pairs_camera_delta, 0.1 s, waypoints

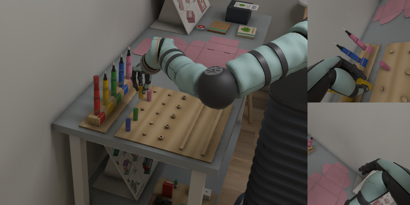R 285 -488 1365, -5 83 56, -87 -31 39, 81, tips 13 -10 103, 18 89 104, 3 90 105. L -39 -44 1284, -6 83 56, 64 46 -62, 9, tips 13 -28 105, 20 -48 106, 5 -51 105. Base. Camera 765, 5 -83 -56

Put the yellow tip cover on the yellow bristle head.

R: position x=+0 y=+0 z=+0 rotation rx=+0.0 ry=+0.1 rz=+0.0 | L: position x=-28 y=-55 z=-60 rotation rx=+0.1 ry=+0.5 rz=-0.5 grip=-9 thumb thumb_x=+1 thumb_y=-6 thumb_z=-2 index index_x=-1 index_y=+4 index_z=-1 middle middle_x=+0 middle_y=+2 middle_z=-1 | base forward=+0 left=+0 turn_left=+0.0
